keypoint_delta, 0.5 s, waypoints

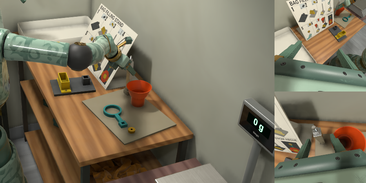R 23 865 1579, 47 76 45, 70 0 -71, 60. L -463 695 1937, 72 63 -27, -39 4 -92, 110. Camera 1003, 4 52 85, 100 -8 0

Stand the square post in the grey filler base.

R512507512500500500500500500 L500500500499500499499499499
